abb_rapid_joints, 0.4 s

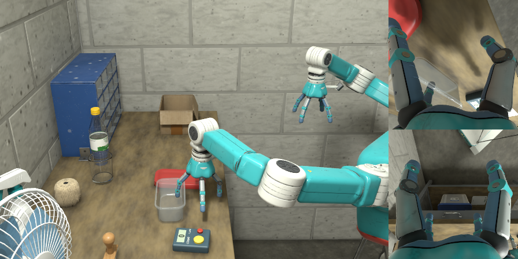R joints 117 25 -52 79 105 -115 -4, 418 8 161, 0 0 -100, 0 100 0, 126, tips 0 -73 123, 72 0 123, 0 72 123, -72 0 123. L joints 100 96 -83 86 -77 93 -118, 480 539 40, 5 5 -100, -63 -77 -7, 114, tips 0 63 123, 93 0 111, 0 -64 123, -96 0 108. Torso joints 217. Camera -250 1271 744, 65 -63 -43, -70 -71 -1
T_ROB_R: MoveAbsJ [117.3,25.4,-51.8,78.8,105.4,-115.0,-4.0], vmax, fine, tool0;
T_ROB_R: g_MoveTo 126.1;
T_ROB_R: Set_thumb [0.0,-72.5,123.2];
T_ROB_R: Set_index [72.4,0.0,123.3];
T_ROB_R: Set_middle [0.0,72.4,123.3];
T_ROB_R: Set_ring [-72.4,0.0,123.3];
T_ROB_L: MoveAbsJ [100.2,96.3,-82.6,85.9,-77.2,92.7,-117.8], vmax, fine, tool0;
T_ROB_L: g_MoveTo 113.7;
T_ROB_L: Set_thumb [0.0,63.4,123.3];
T_ROB_L: Set_index [93.2,0.0,111.2];
T_ROB_L: Set_middle [0.0,-63.7,123.1];
T_ROB_L: Set_ring [-96.3,0.0,108.4];
Set_torso [217.2];

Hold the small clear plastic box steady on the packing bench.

T_ROB_R: MoveAbsJ [117.4,25.3,-51.9,78.8,105.4,-115.0,-4.0], vmax, fine, tool0;
T_ROB_L: MoveAbsJ [104.6,87.6,-80.2,61.6,-78.7,103.6,-133.6], vmax, fine, tool0;
T_ROB_L: g_MoveTo 122.1;
T_ROB_L: Set_thumb [0.0,67.7,123.3];
T_ROB_L: Set_index [97.1,0.0,107.4];
T_ROB_L: Set_middle [0.0,-68.2,123.0];
T_ROB_L: Set_ring [-96.3,0.0,108.3];
